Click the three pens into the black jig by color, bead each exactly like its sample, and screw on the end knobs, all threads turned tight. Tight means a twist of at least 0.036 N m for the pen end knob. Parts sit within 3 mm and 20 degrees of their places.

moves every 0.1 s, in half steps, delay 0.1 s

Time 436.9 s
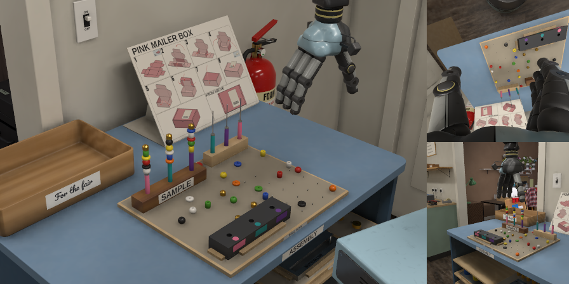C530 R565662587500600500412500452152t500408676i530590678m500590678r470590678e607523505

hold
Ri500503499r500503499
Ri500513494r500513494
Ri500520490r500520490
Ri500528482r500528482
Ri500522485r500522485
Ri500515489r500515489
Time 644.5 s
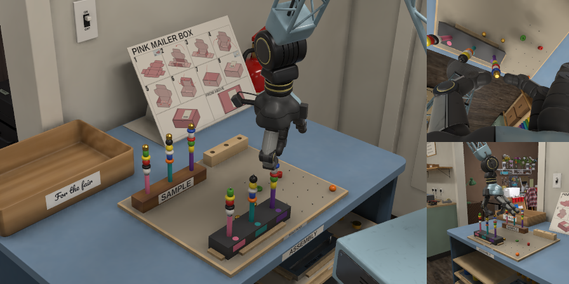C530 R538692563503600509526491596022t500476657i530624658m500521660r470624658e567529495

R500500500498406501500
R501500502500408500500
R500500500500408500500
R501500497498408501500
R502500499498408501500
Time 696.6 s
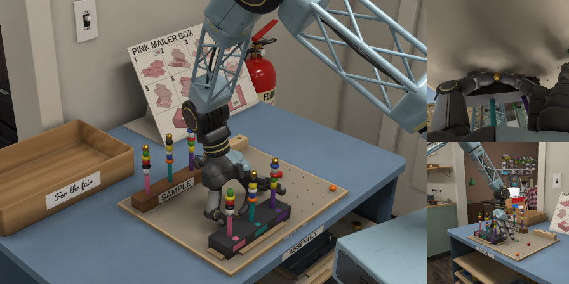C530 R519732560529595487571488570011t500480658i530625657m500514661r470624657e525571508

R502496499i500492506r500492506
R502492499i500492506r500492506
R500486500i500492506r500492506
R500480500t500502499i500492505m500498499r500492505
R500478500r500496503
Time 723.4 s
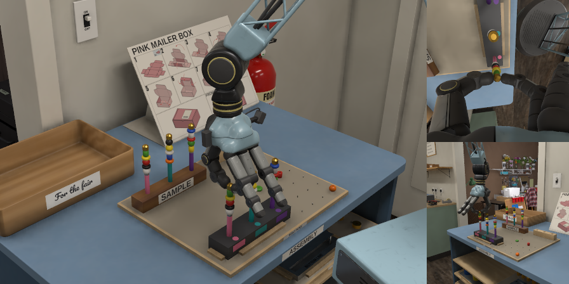C530 R513694535506600493564491424011t500481657i530620661m500515660r470621661e582537522

R500500500500512500500t500505498i500491507m500493497r500492506
R498498501500536500500i500493505r500496503
R498498501500562500500i500494504r500499501
R500498500500586500500i500496502
R500498500500600500500i500496502r500499500
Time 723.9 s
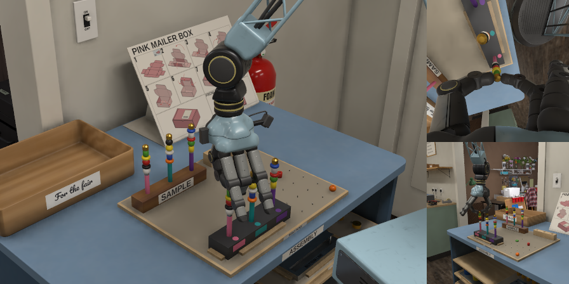C530 R513694535503600492537491407010t500482657i530609670m500515660r470609670e582536520

R498500501500606500500i500495503e481482458
R498500501500606500500i500493504r500499501
R498498501502606499500r500495503
R501498502502606499500
R500500500500606500500i500497501r500497501
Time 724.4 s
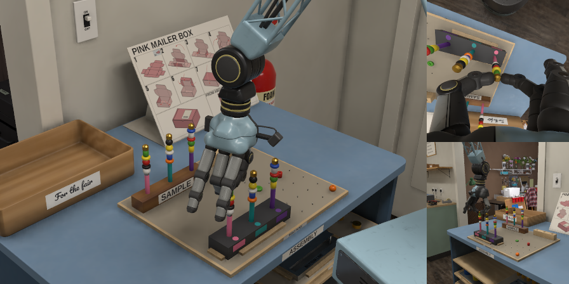C530 R512694535496600493446492416010t500482657i530601674m500515660r470606672e577532510

R500500500500604500500r500498501
R501500502500602500500i500497501r500498501
R498500501500600500500i500496501r500496502
R501500502500598500500
R501500502500596500500
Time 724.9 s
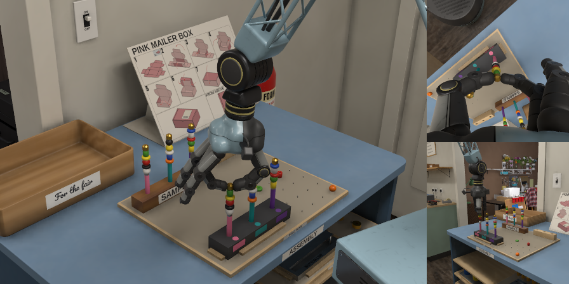C530 R512694535491600499401491494009t500482657i530596676m500515660r470600674e572529499

R501500502502596499500r500497501
R501500502501596497500
R500500500499596498500
R500500500500596500500r500497501e457506444
R503500501502596499500
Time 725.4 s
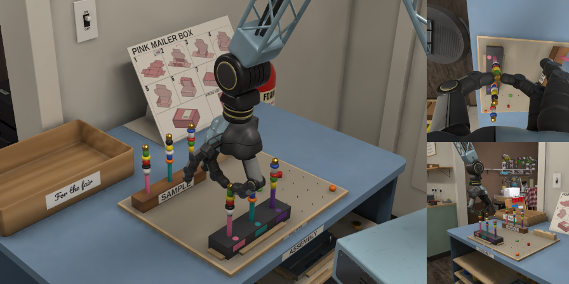C530 R512695535494600505431492572009t500482657i530595676m500515660r470597675e563529487

R502500499502596499500
R501500502500598500500
R503500501500598500500
R502500499500600500500
R502500499502604499500
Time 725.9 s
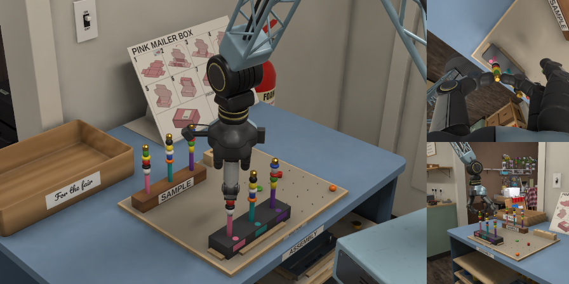C530 R513695535500600508503492600009t500481657i530595676m500514660r470594676e552532473

R503500501500606500500
R502500499500606500500e449534451
R502500499499606498500
R500500500499606498500
R500500500500604500500
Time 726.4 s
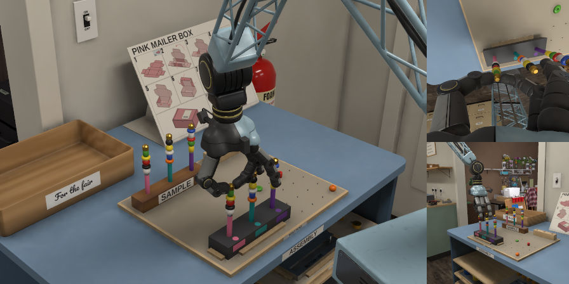C530 R513695535507600504583492555009t500481657i530595676m500514660r470594676e540539461

R502500499500604500500
R502500499500598500500
R500500500500582500500
R500500500500558500500
R500500500500528500500
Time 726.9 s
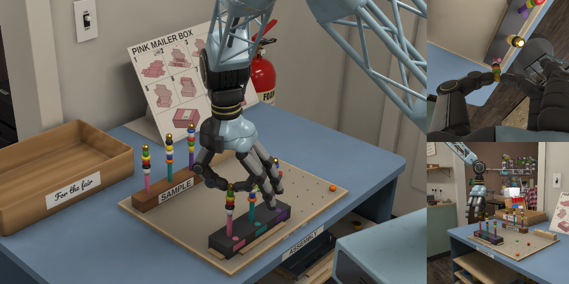C530 R513695534508600497594492466009t500481657i530595676m500514660r470594676e531548453

hold
hold
R503498501t500503499m500494497e497504495
Rt500501500m500498499e497504495
R500498500t500499500m500501500
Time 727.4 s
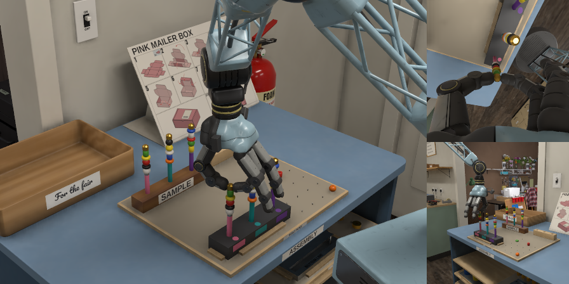C530 R513695534508600496591492459010t500481657i530595676m500514660r470594676e529549452

R500498500500496500500
R500494500500474500500m500501500
R502490499500448500500t500499499
R503486501500422500500t500497499i500502499m500503499r500502499
R503488501500404500500t500494500i500510495m500505500r500510495
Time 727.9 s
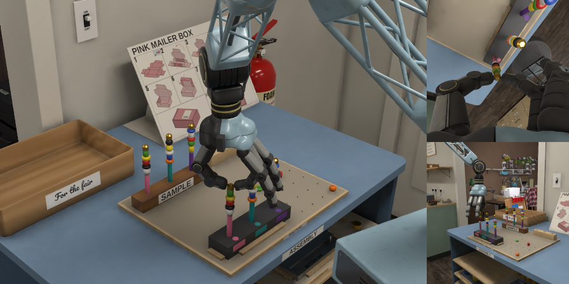C530 R513693534508600499598492483013t500480657i530595676m500516660r470594676e531547453

R501494502500396500500t500496500i500519489m500505500r500519489
R500498500500394500500t500498500i500518490r500520488
R500500500500394500500i500519488r500519487
R500500500500394500500t500500501i500513491r500513491
R501498502500396500500i500508493r500508493
